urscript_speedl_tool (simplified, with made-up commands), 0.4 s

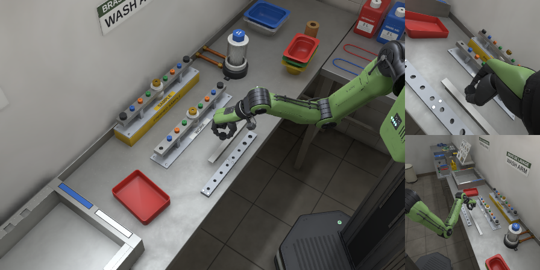R 88 1094 865, 0 100 0, -95 0 30, 11, tips 15 28 124, 16 65 125, 6 44 67, -10 41 59. Base. Camera 1183, 1 79 62, 100 -1 0

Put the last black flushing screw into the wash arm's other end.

speedl(in_tool([0.111, 0.199, -0.053, 0.00, 0.00, -0.23]), a=5)
rq_move(255)
set_thumb([0.000, 0.000, 0.000])
set_index([0.000, 0.000, 0.000])
set_middle([0.000, 0.003, -0.005])
set_ring([0.000, 0.003, -0.005])
set_base([0.000, 0.000, 0.000])
